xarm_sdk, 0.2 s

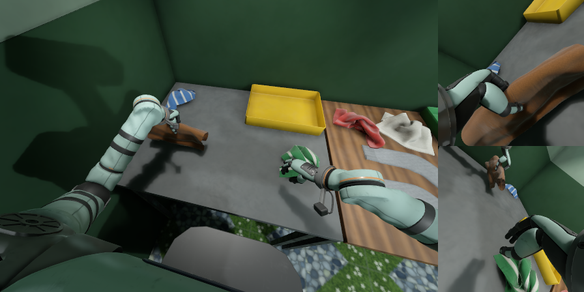R 393 -135 891, 13 12 -98, 70 70 18, 18, tips 13 24 104, 18 55 105, 3 54 105. L 512 312 887, -1 0 -100, -100 -5 1, 8, tips 12 -19 104, 19 -40 105, 2 -39 106. Base. Head 14 49. Camera 121 20 1381, 56 16 -81, 25 -97 -3
right.set_servo_cartesian([393.4, -134.7, 891.5, 169.9, 0.1, 135.0])
right.set_gripper_position(189)
right.move_thumb(12.7, 24.0, 104.4)
right.move_index(17.9, 54.7, 105.5)
right.move_middle(3.1, 54.4, 105.3)
left.set_servo_cartesian([511.6, 311.8, 886.9, 179.7, 0.0, -87.3])
left.set_gripper_position(85)
left.move_thumb(11.6, -18.7, 104.5)
left.move_index(18.6, -40.1, 104.9)
left.move_middle(2.0, -38.6, 105.7)
base.move(0.0, 0.0, 0.0)
head.move(14.3, 48.6)

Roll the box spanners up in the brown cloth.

right.set_servo_cartesian([393.3, -135.0, 891.5, 169.9, 0.1, 135.0])
right.set_gripper_position(194)
right.move_thumb(12.8, 24.0, 104.4)
right.move_middle(3.1, 54.5, 105.3)
left.set_servo_cartesian([519.4, 336.0, 886.9, 179.6, -0.1, -86.9])
left.set_gripper_position(0)
left.move_thumb(15.2, -45.5, 96.5)
left.move_index(15.7, -24.7, 97.1)
left.move_middle(4.8, -30.6, 101.0)
base.move(0.0, 0.3, 0.0)
head.move(14.2, 48.6)
